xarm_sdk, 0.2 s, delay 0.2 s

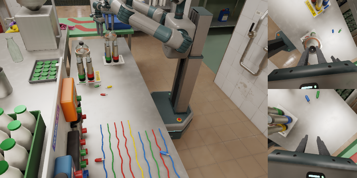R 683 -348 178, 0 0 -100, 62 -78 0, 41. L 577 -140 318, 0 0 -100, 95 -31 0, 30. Base. Camera 531 1359 888, -9 -77 -64, -100 9 4
right.set_servo_cartesian([683.3, -347.6, 177.5, -179.9, 0.0, 38.4])
right.set_gripper_position(272)
left.set_servo_cartesian([577.5, -139.6, 318.0, 179.9, 0.1, 71.9])
left.set_gripper_position(201)
base.move(0.0, 0.0, 0.0)

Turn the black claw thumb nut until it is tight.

right.set_servo_cartesian([683.2, -347.6, 177.6, -180.0, 0.0, 38.4])
left.set_servo_cartesian([578.0, -140.7, 318.0, 180.1, 0.0, 13.6])
left.set_gripper_position(161)
